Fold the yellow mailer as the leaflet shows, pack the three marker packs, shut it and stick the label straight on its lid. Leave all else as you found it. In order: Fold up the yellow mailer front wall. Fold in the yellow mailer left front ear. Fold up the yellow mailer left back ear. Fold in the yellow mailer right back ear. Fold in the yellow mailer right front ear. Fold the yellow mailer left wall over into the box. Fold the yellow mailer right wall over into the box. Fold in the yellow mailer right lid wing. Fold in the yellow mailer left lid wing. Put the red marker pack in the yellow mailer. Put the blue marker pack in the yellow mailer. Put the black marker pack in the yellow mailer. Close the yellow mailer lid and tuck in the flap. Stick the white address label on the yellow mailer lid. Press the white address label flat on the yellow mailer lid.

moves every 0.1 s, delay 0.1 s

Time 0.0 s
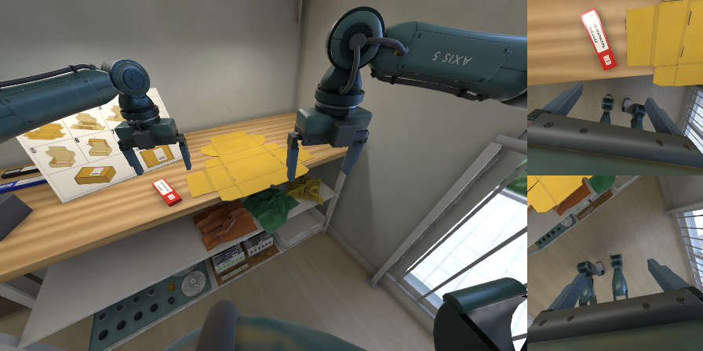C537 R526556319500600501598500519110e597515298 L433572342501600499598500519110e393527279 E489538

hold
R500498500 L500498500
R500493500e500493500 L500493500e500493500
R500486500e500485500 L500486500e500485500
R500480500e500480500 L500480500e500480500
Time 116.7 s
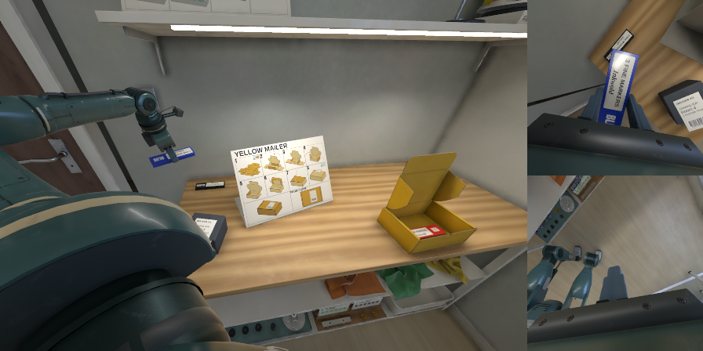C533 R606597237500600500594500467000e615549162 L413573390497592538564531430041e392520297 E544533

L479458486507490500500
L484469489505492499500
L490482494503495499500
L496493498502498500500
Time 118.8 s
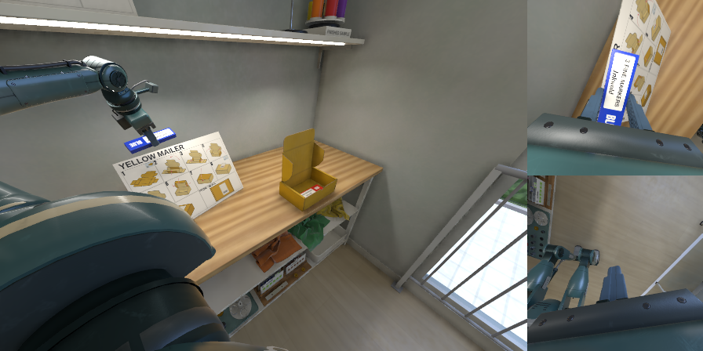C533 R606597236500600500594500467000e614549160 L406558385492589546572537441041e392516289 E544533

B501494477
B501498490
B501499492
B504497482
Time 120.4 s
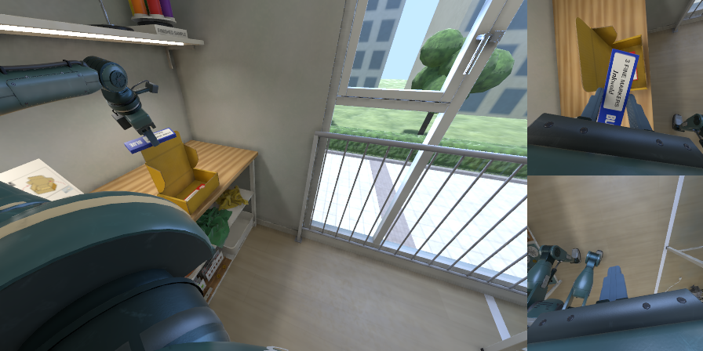C533 R606597236500600500594500467000e614549161 L406558386492589546572537441041e392516289 E544533

B502498487
hold
hold
hold
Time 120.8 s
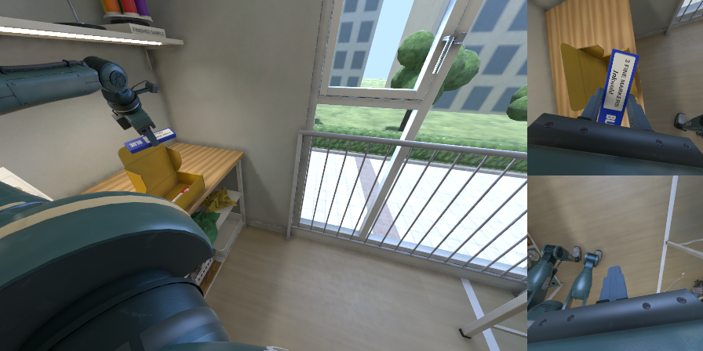C533 R606597236500600500594500467000e615549162 L406558385492589546572537441041e390516288 E544533

hold
L499520508497496497500
L499541516495492493500
L499550520494491492500
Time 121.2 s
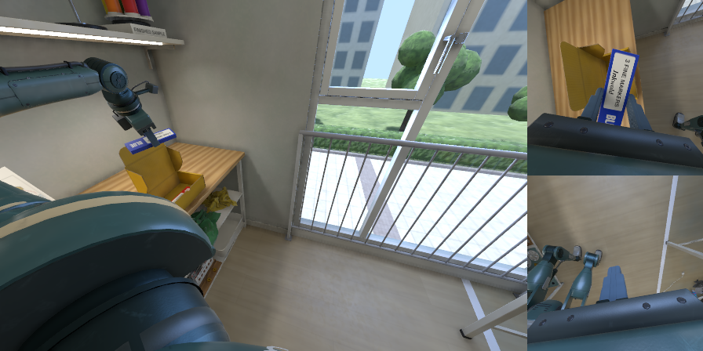C533 R606597237500600500594500467000e615549163 L405564388494590543576532443041e391519293 E544533

L498547519494491492500
L498547518494490493500
L499548519493490493500
L499548519493490493500
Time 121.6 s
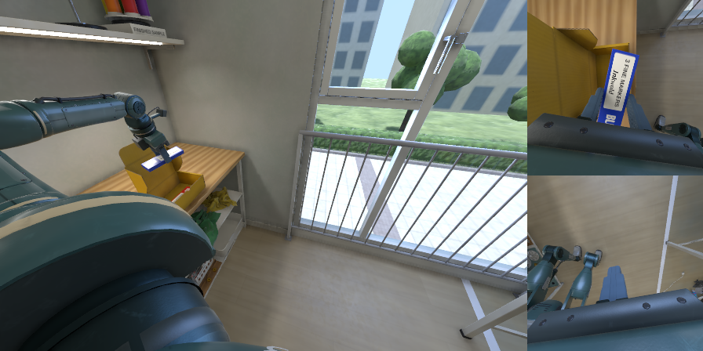C533 R606597237500600500594500467000e615549162 L405586396499594533586518453041e394527305 E544533

L499547519493490493500
L498546519494490494500
L498545518494491495500
L499533513495493496500
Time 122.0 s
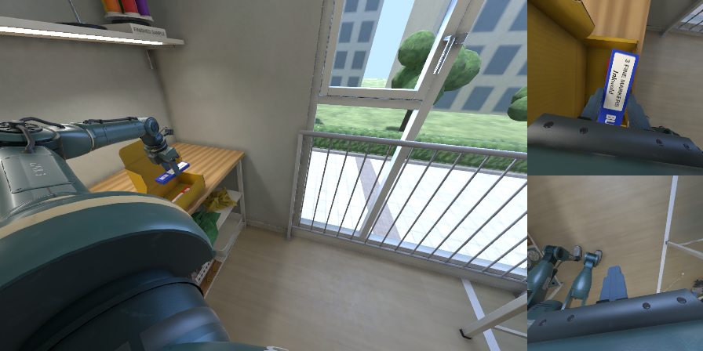C533 R606597236500600500594500467000e615549162 L404606404504597523594504465041e401539319 E544533

L500519508497496498500
L499507503499498499500
hold
hold
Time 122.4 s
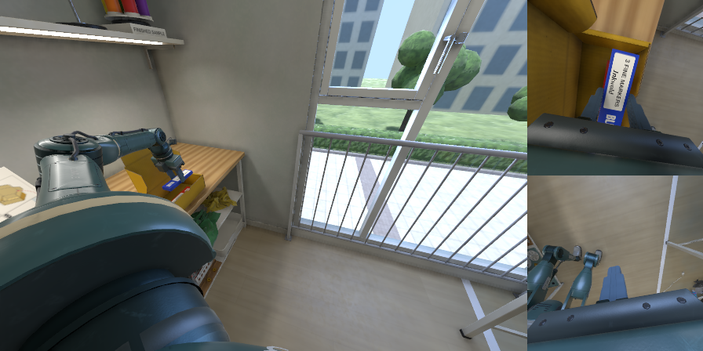C533 R606597236500600500594500467000e615549162 L404614407506598520595500470041e405543323 E544533

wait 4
L499500500
hold
hold
hold
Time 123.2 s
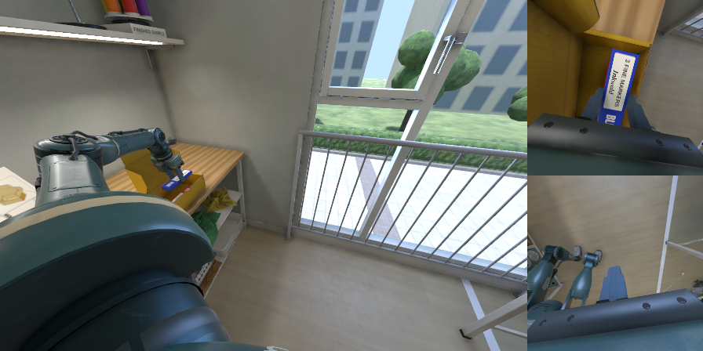C533 R606597236500600500594500467000e615549162 L403614407506598520595500470041e405543323 E544533

L501516502
L501532503
L501538503500499500500
L500535502
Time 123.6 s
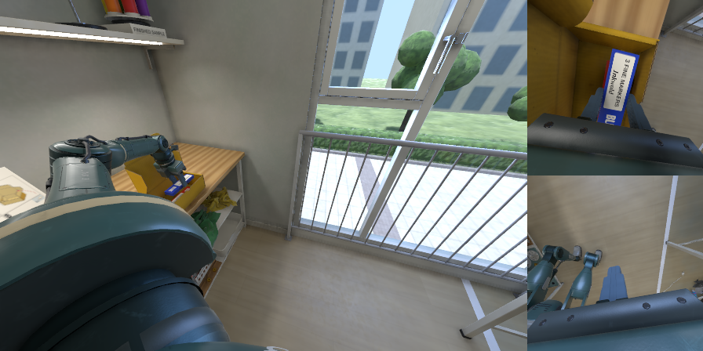C533 R606597236500600500594500467000e615549162 L404625408506598520596500471041e408548326 E544533

L500528502
L500521501
L500513500
L500507500500500500516
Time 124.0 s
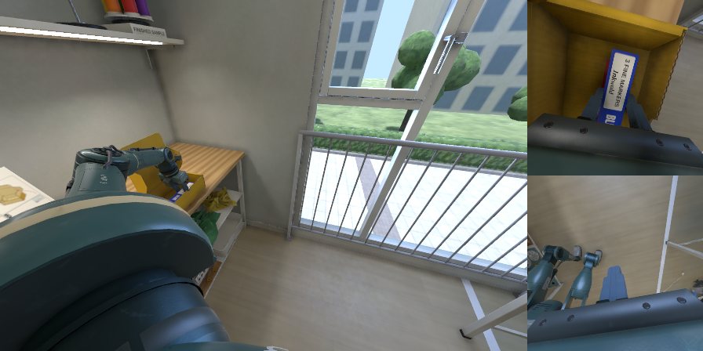C533 R606597236500600500594500467000e615549162 L404634408506598520596500471041e411553328 E544533

hold
hold
hold
hold
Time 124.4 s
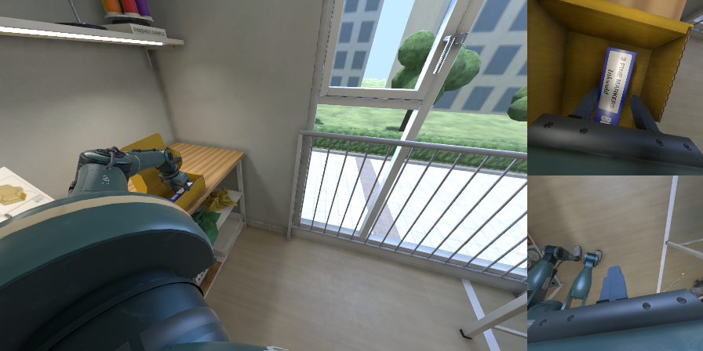C533 R606597237500600500594500467000e615549162 L403635408506598520596500471057e411553329 E544533

hold
L500480500500500500500
L500458500
L498448498
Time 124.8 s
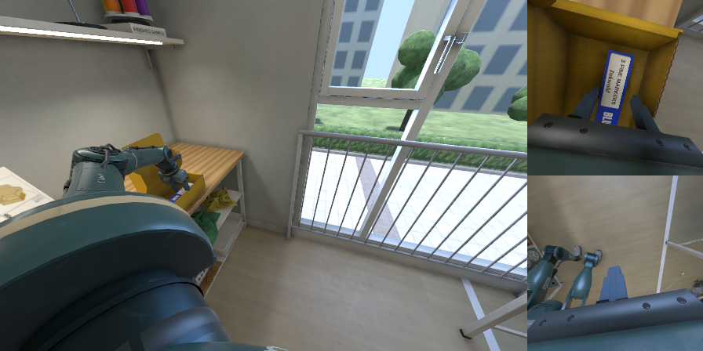C533 R606597236500600500594500467000e615549162 L404627408506598520596500471057e408549326 E544533

L496450495500500502500
L490453489499502508500
L484456483498503514500
L481457480497504517500
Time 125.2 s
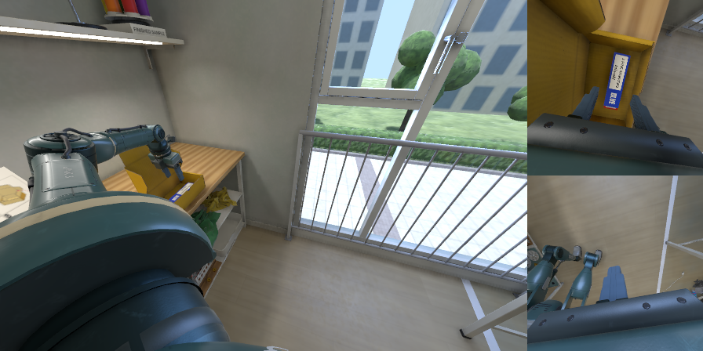C533 R606597236500600500594500467000e615549162 L400606404495598519594511469057e402539319 E544533

L482459480497504517500
L485460482497504517500e491486485
L489459483497504517500
L493459484497504517500
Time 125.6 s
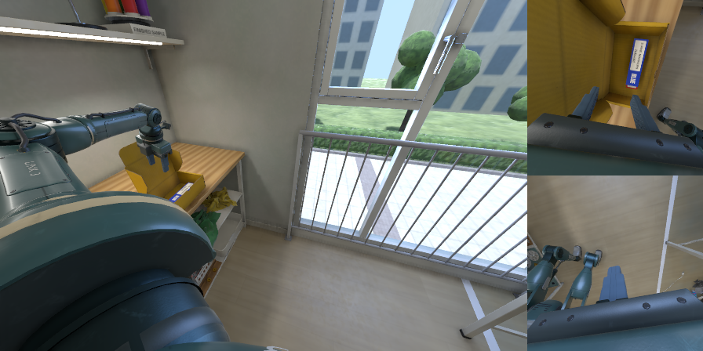C533 R606597237500600500594500467000e615549162 L393588396471595516587533462057e398532313 E544533

L495460485497503517500
L498462487497503517500
L501462488497504517500
L504462489497504517500
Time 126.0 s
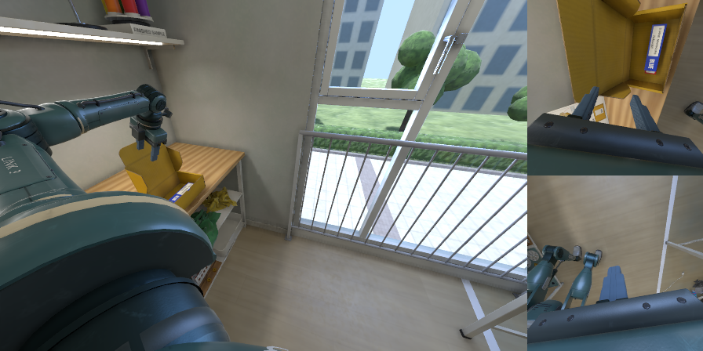C533 R606597236500600500594500467000e615549162 L392570390449585514573552456057e397527310 E544533

L506463490497503516500
L507472493497502512500
L505485497498502506500e504493502
L502494499499501503500
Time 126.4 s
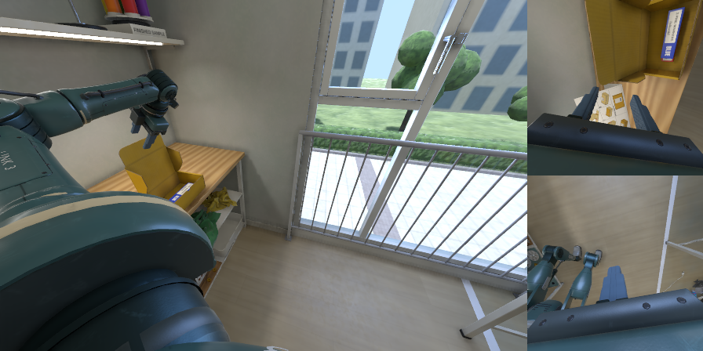C533 R606597236500600500594500467000e615549162 L395558387435575514561562451057e399524311 E544533

hold
hold
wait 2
B499500501
B496503509
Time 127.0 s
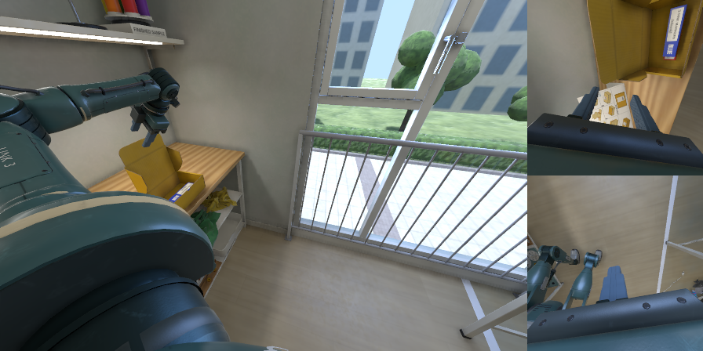C533 R606597236500600500594500467000e615549162 L395557387434574514560563451057e399523311 E544533

B491507522
B485512538
B479516551
B474519561
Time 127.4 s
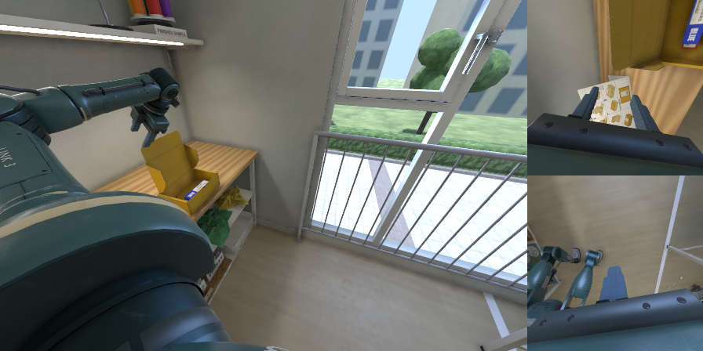C533 R606597236499600500594500467000e615549162 L395557387434574514560563451057e399523311 E544533

B471521568
B470522571
B471521568
B474518561
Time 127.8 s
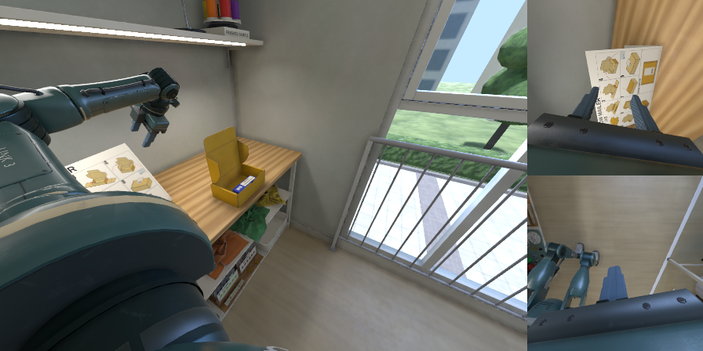C533 R606597236500600500594500467000e615549162 L395558387435574514561562451057e399523311 E544533

B479515551
B484512539
B490508525
B496504511
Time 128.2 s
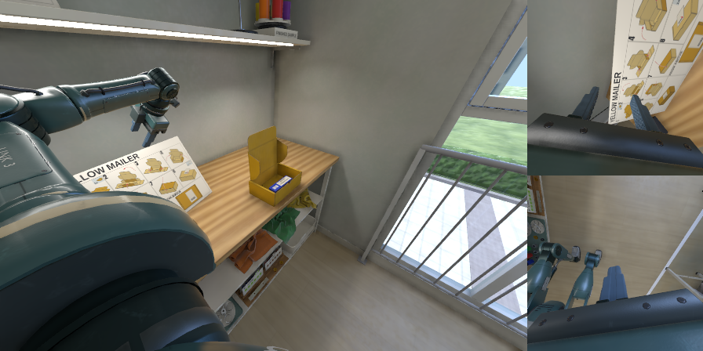C533 R606597236500600500594500467000e616549162 L395558387435574514561562451057e399523311 E544533

B498504510
B496510522
B491518539
B488524552
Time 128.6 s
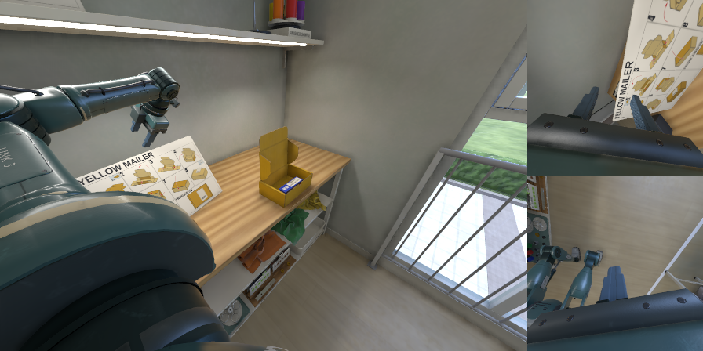C533 R606597236499600500594500467000e615549159 L395557387434574514560563451057e402523313 E544533

B485528562
B483531569
B482532571
B483530568
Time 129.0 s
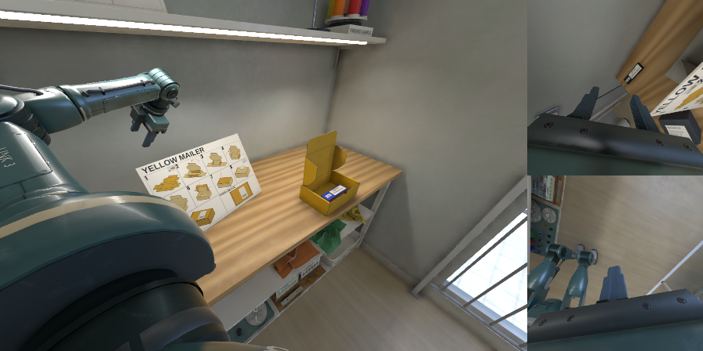C533 R606597236500600500594500467000e615549162 L395558387434574514561563451057e399523311 E544533

B485527562
B488523553
B491518541
B494511525
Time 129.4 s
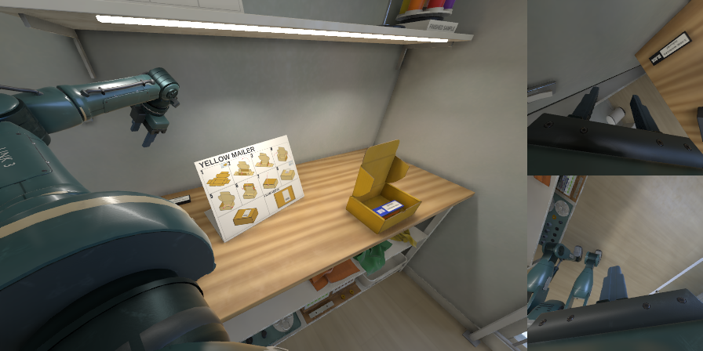C533 R606597236500600500594500467000e616549162 L395558387435574514561562451057e399523311 E544533

B498504510
hold
hold
hold
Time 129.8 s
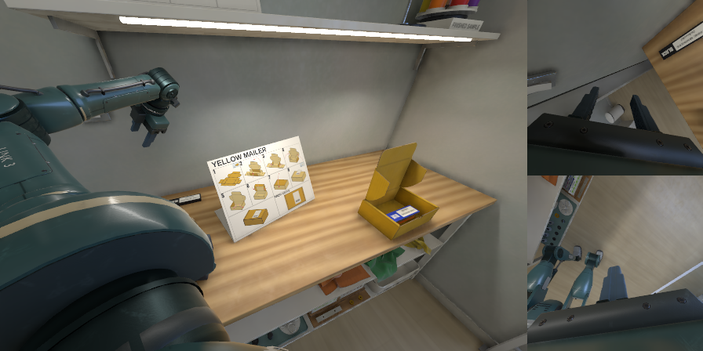C533 R606597236500600500594500467000e615549162 L395557387434574514560563451057e399523311 E544533

hold
hold
hold
L504517505496503495511
L508535510491507490500
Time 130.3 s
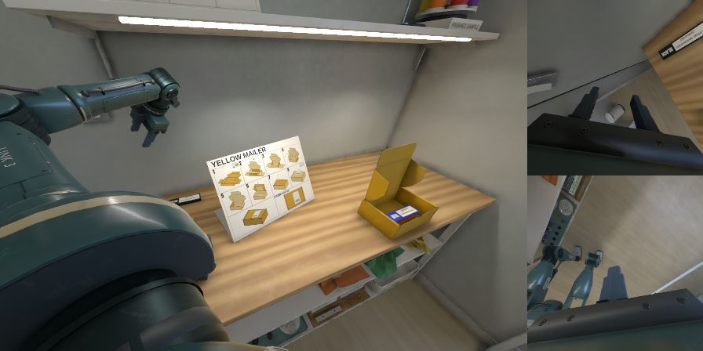C533 R606597237500600500594500467000e615549162 L395558387435575514561562450057e399524312 E544533

L509542512489509488500
L509540511491509488500
L509539510492509488500
L508539510492510488500
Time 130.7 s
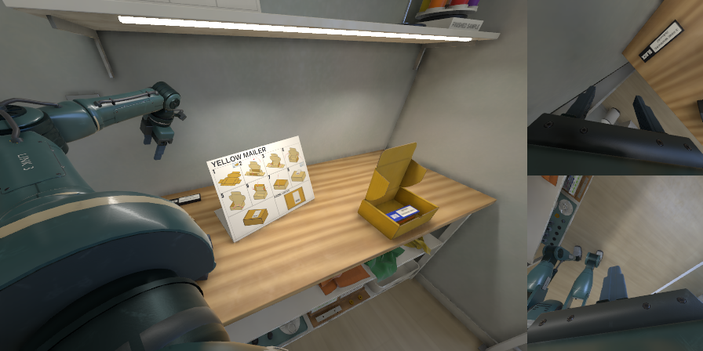C533 R606597236500600500594500467000e615549162 L399576392451587509563542434068e401531316 E544533

L508538510492511488500
L508538510493511487500
L507537509494511487500
L507536509495511488500
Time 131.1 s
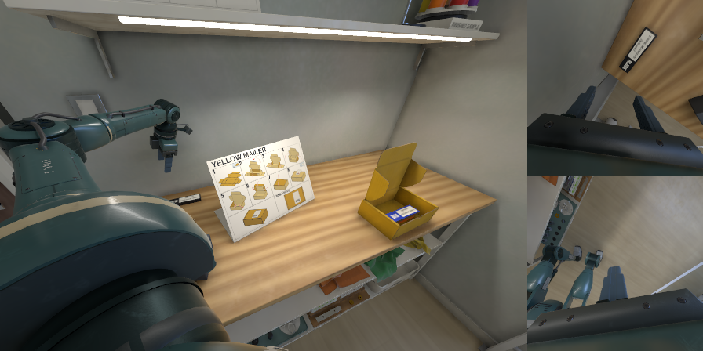C533 R606597236500600500594500467000e615549162 L402593396469595505557522421068e403537320 E544533

L507535509496511488500
L507535508496512488500
L506535507497512488500
L506534508497511488500
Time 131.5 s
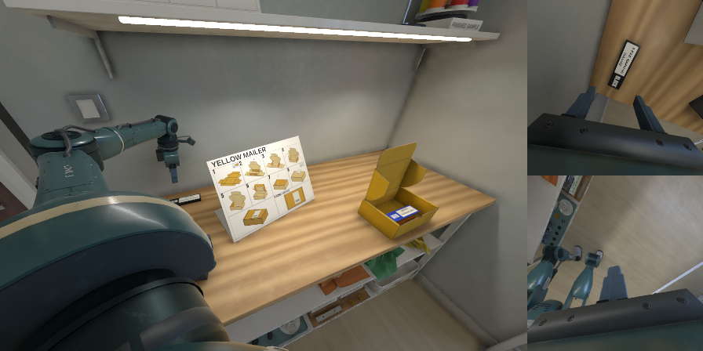C533 R606597236500600500594500467000e615549162 L405608399488599502545507411068e406544325 E544533

L504524506498508491500
L503514503499506494500
L501505501
L500501500
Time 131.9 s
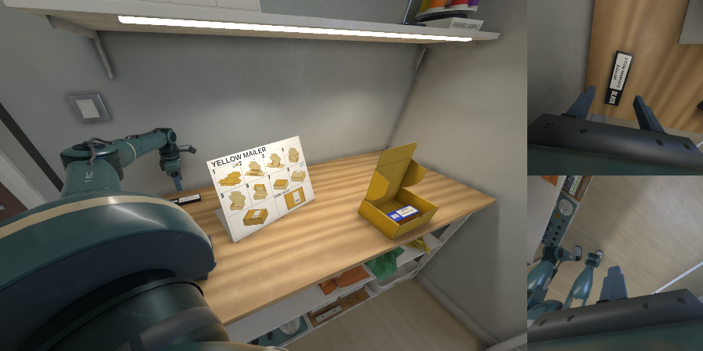C533 R606597236500600500594500467000e615549162 L407618401500600500535500406068e410549327 E544533

hold
hold
L500516498
L500533497
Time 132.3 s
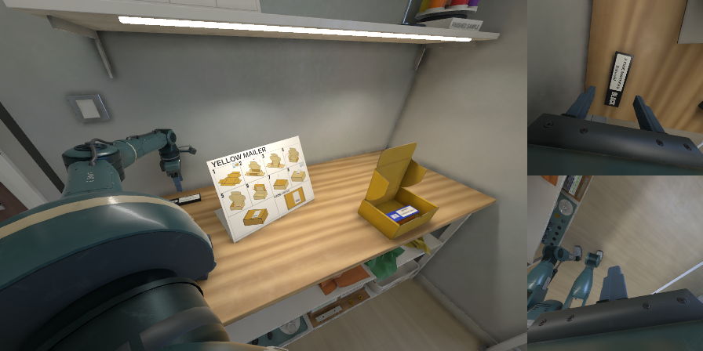C533 R606597237500600500594500467000e615549162 L407620401500600500535500406068e410550328 E544533

L500540496
L500536497
L500530498
L501523499
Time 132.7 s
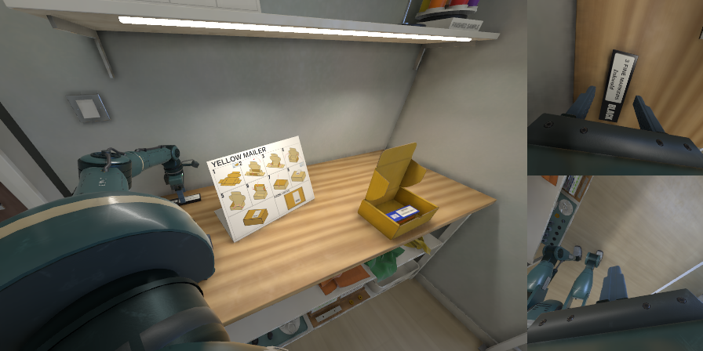C533 R606597236500600500594500467000e615549162 L407636400500600500535500406068e412556329 E544533

L500515500
L500508500
L500503500
hold
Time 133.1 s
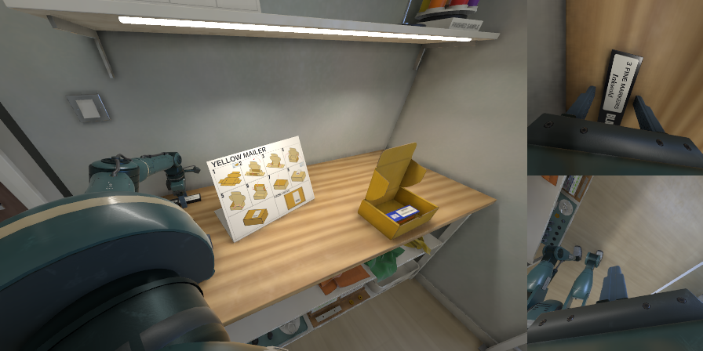C533 R606597237500600500594500467000e615549162 L407640400500600500535500406068e414559330 E544533

hold
L500502500500501500494
hold
L500501500500500500494
L500501500500500500494
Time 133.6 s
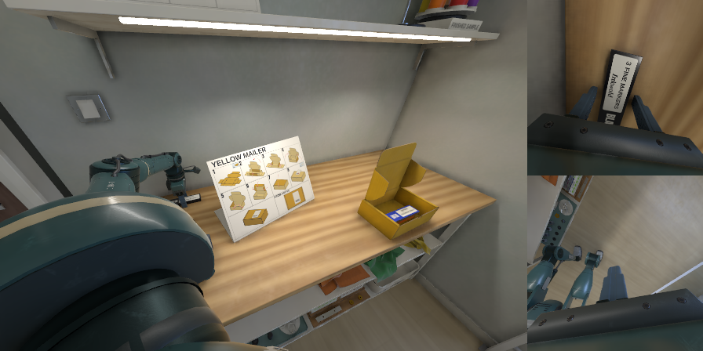C533 R606597237500600500594500467000e615549162 L407640400500600500535500406062e414559330 E544533

hold
L500501500500500500494
hold
L500501500500500500494
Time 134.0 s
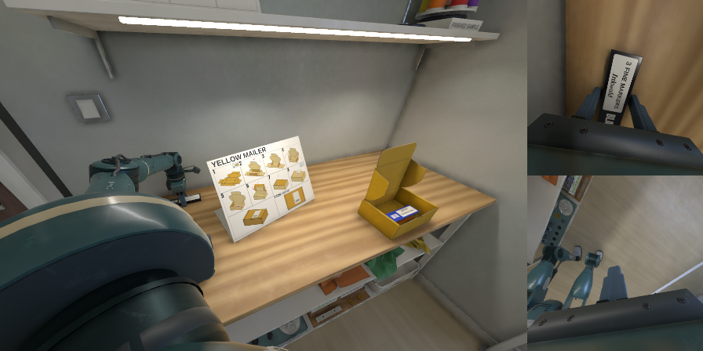C533 R606597237500600500594500467000e615549162 L407640400500600500535500406051e414559330 E544533

hold
L500501501500500500494
hold
L500501500500500500494
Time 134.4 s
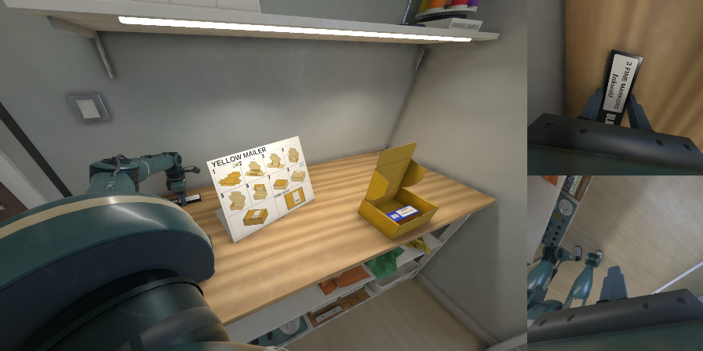C533 R606597237500600500594500467000e615549162 L407640400500600500535500406041e414559330 E544533

hold
L500501500500500500494
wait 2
L500487500
L500473500
L499473500
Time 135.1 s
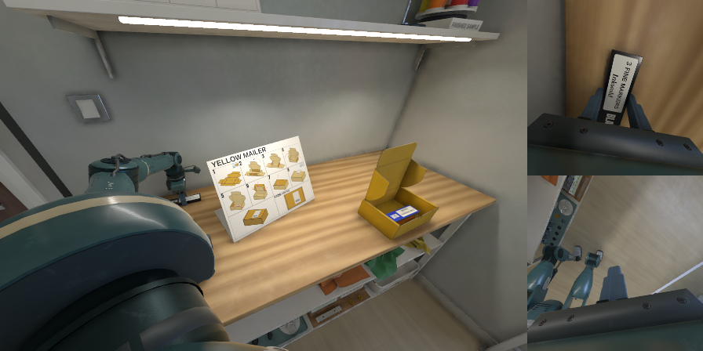C533 R606597236500600500594500467000e615549162 L407636399499600500535500406041e412555328 E544533

L500485500
L500494500
L500498500
hold
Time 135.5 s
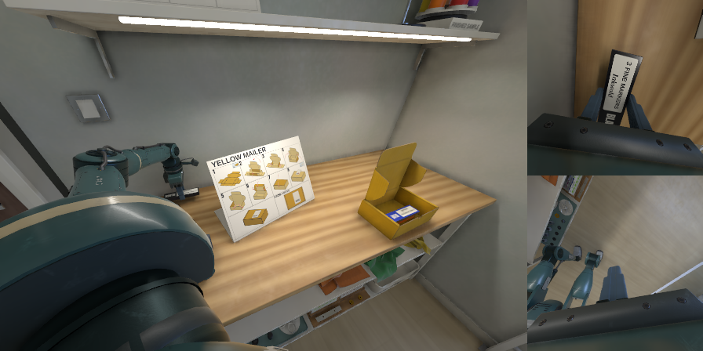C533 R606597236500600500594500467000e615549162 L407630399500600500535500406041e411553328 E544533

hold
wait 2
L501500500
hold
hold
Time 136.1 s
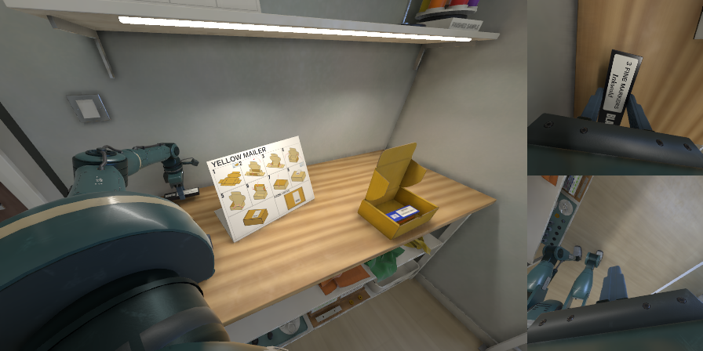C533 R606597236500600500594500467000e615549162 L407631399500600500535500406041e411553328 E544533

hold
R500498500 L500498500
R500492500e500492500 L500493500e500491500
R500484500e500484500 L500484500e500483500
R500478500e500480500 L500477501e500478499
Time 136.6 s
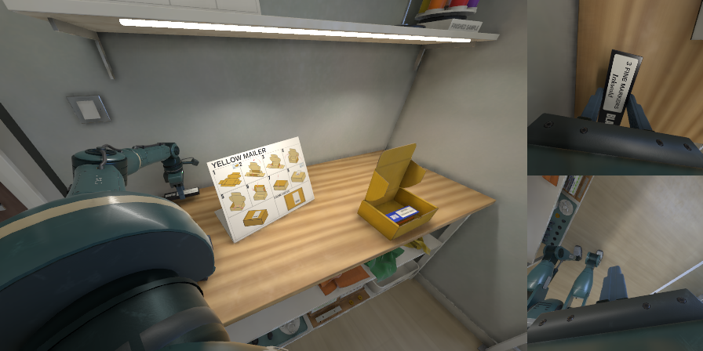C533 R606596236500600500594500467000e615548162 L407630400500600500535500406041e410552328 E544533

R500475500e500479500 L500475500e499478499
R500478500e500480500 L500478500e499479499
R500481500e500482500 L499481500e500481499
R500483500e500482500 L500483500e500482500
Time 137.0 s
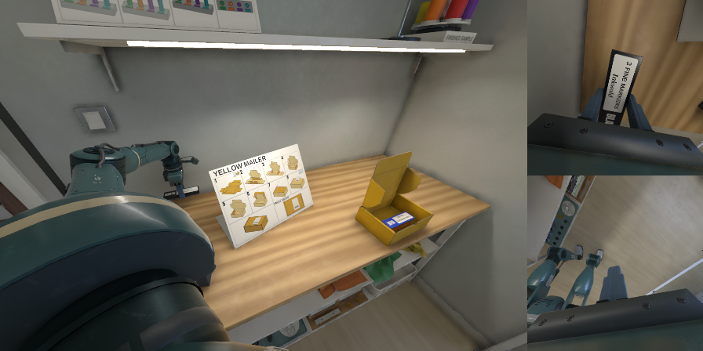C533 R606595236500600500594500467000e615548162 L407628400500600500535500406041e410551328 E544533

R500484500e499483499 L500484500e500483499
R500484500e500483500 L500484500e500484500
R500484500e500484500 L500483500e500484500
R500487500e500485500 L500487500e501485499
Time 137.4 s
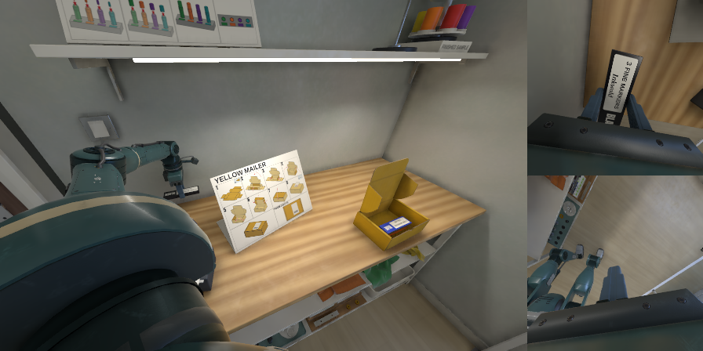C533 R606595237500600500594500467000e615548162 L407629400500600500535500406041e410551328 E544533

Re500489499 L500494500e502491500
hold
hold
hold
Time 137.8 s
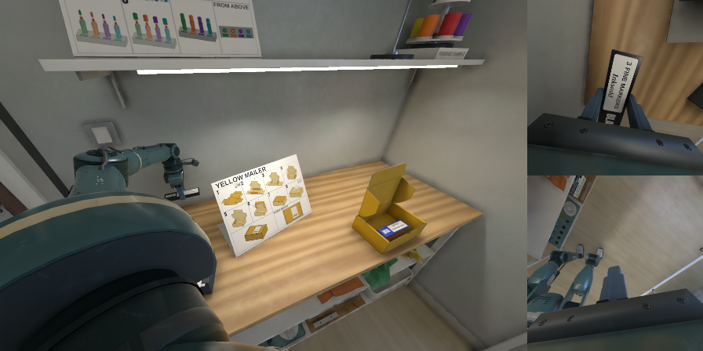C533 R606597236500600500594500467000e615549162 L407631400500600500535500406041e411553328 E544533

hold
B501499500
B504496505
B511490513
B520484523
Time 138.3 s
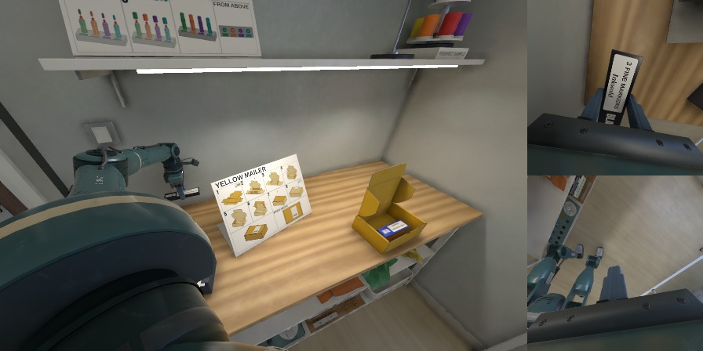C533 R606597236500600500594500467000e617549163 L407631400500600500535500406041e412553328 E544533

B528478531
L501499500500500500500 B533473538
B537470542
B539468544
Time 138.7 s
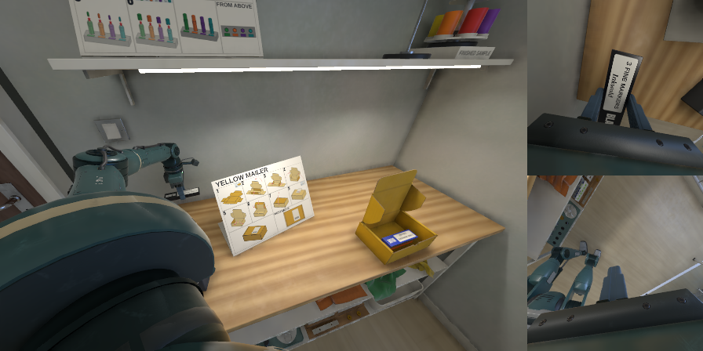C533 R606597237500600500594500467000e615549162 L407630400500600500535500406041e411553328 E544533

B540468545
L500501501 B539469544
B535472540
B529477534
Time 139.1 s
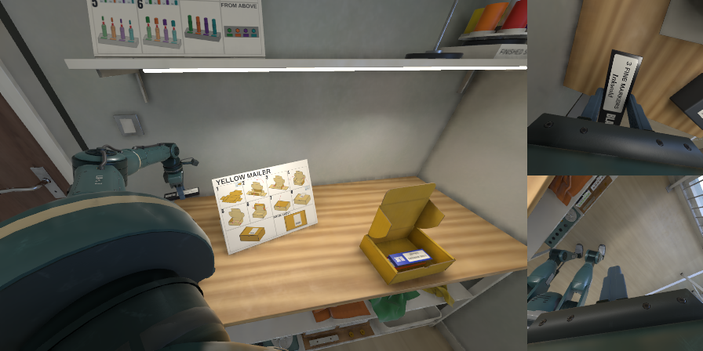C533 R606597237500600500594500467000e618549164 L407631400500600500535500406041e411553327 E544533

B523482526
B516487518
B507494509
B502497504
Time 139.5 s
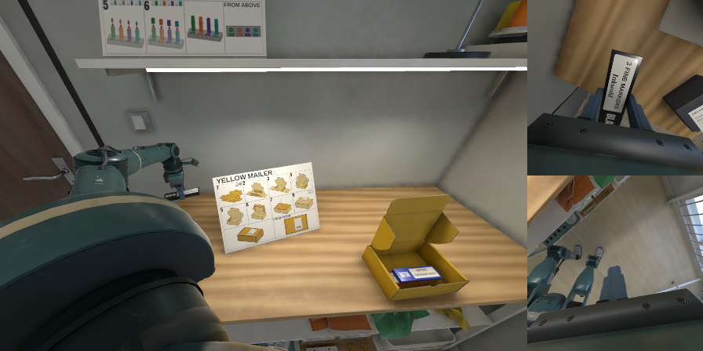C533 R606597236499600500594500467000e615549162 L407631400500600500535500406041e410553328 E544533

B503494506
B507488512
B511482518
B515477523
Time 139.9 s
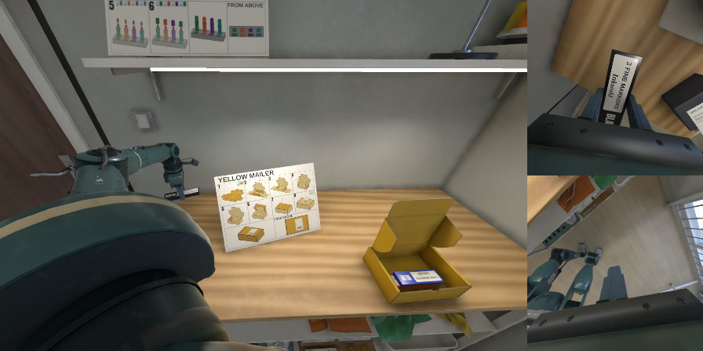C533 R606597236500600500594500467000e617549163 L407631400500600500535500406041e411553327 E544533

B518472528
B520469531
B521467533
B522466535
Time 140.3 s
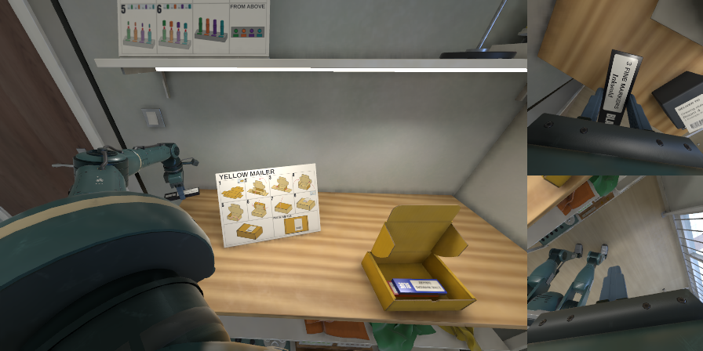C533 R606597237500600500594500467000e615549162 L407631400500600500535500406041e411553328 E544533

B522466536
B522466536
B521467533
B519470530
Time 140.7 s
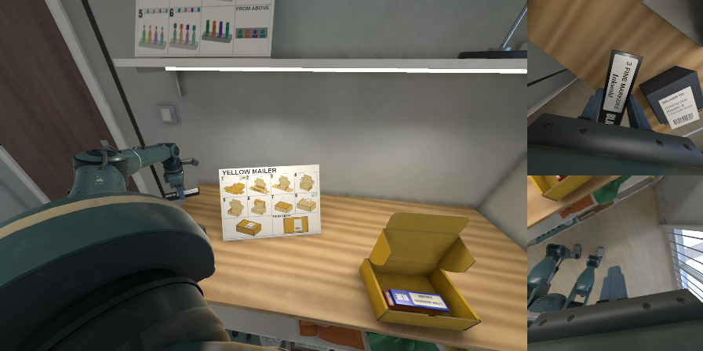C533 R606597237500600500594500467000e618549163 L407631400500600500535500406041e411553327 E544533

B517474527
B513479523
B510483518
B507488512
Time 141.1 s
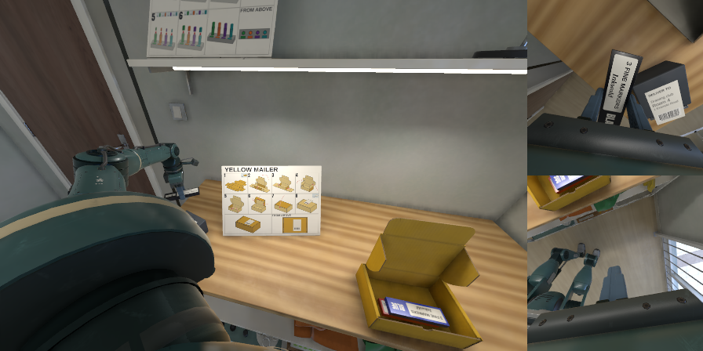C533 R606597236500600500594500467000e616549163 L407631400500600500535500406041e411553327 E544533

B504494506
B501497503
B501495504
B502490509
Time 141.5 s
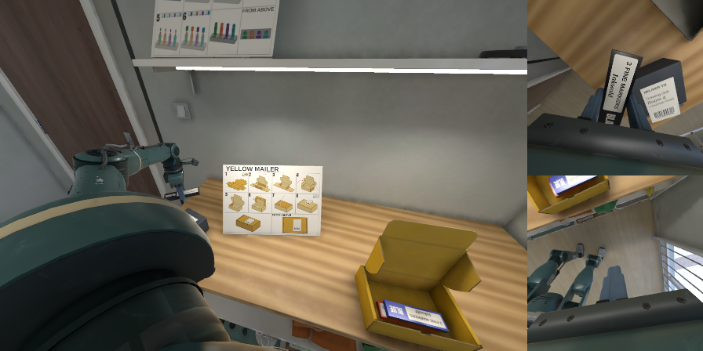C533 R606597236500600500594500467000e616549162 L407631400500600500535500406041e411553327 E544533

B504484514
B506478519
B507473523
B508470526
